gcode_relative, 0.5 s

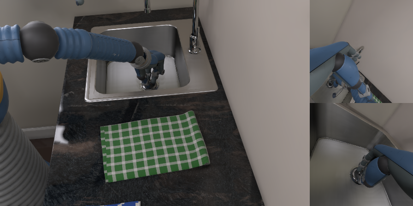R 772 172 771, 2 5 -100, 50 87 5, 13, tips 23 53 198, 42 95 200, 11 90 198, -19 69 90. L 628 78 1268, 62 -68 -39, -73 -69 3, 154, tips 26 17 196, 37 -167 199, 7 -168 200, -22 -169 194. Camera 744 -1052 1789, 3 73 -69, 100 -8 -5

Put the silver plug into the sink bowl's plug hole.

T1 G91 G1 X0.6 Y0.2 Z3.4 A0.0 B0.0 C0.0 S0.0
T2 G91 G1 X0.7 Y-0.3 Z-0.3
